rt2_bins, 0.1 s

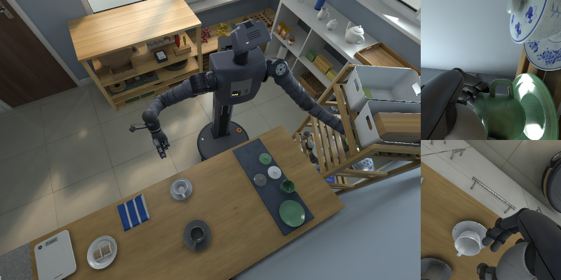R 357 -512 203, 94 14 -32, -32 -5 -95, 24, tips 15 28 124, 24 67 126, 6 66 126, -10 41 66, -22 39 59. L 517 751 27, -35 52 -78, -69 -71 -16, 65, tips 15 -7 124, 21 -85 126, 3 -88 126, -12 -86 122, -27 -89 109. Base. Camera 822 -390 1201, -43 13 -89, 27 96 1

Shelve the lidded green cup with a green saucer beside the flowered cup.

0 128 128 128 128 128 128 191 128 128 128 128 128 128 128 128 128 128 128 128 128 128 128 128 129 124 125 131 128 122 128 128 128 128 128 128 128 128 128 128 128 128 128 128 128 128 128 128
